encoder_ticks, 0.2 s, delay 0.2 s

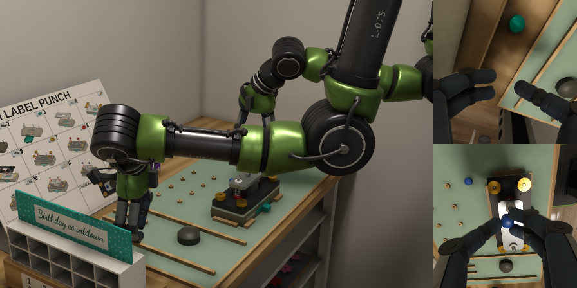R joints -31 -10 113 -21 -69 -147, 424 -58 151, 1 0 -100, -100 1 -1, 7, tips 0 -12 145, 12 13 146, -12 12 146. L joints 31 3 93 40 -101 86, 449 360 108, 0 0 -100, 34 -94 0, 20, tips 0 19 129, 12 -18 131, -12 -18 131. Torso joints 786. Base. Camera -110 1019 630, 48 -80 -37, -85 -52 2
1695,1937,3334,1806,1268,375,7,0,-12,145,12,13,146,-12,12,146,2399,2080,3104,2505,894,3021,20,0,19,129,12,-18,131,-12,-18,131,786,0,0,2048

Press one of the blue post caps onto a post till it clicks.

1687,1927,3333,1802,1271,386,0,0,-7,143,12,8,144,-12,7,144,2400,2080,3105,2505,893,3021,20,0,19,129,12,-17,130,-12,-18,131,786,0,0,2048
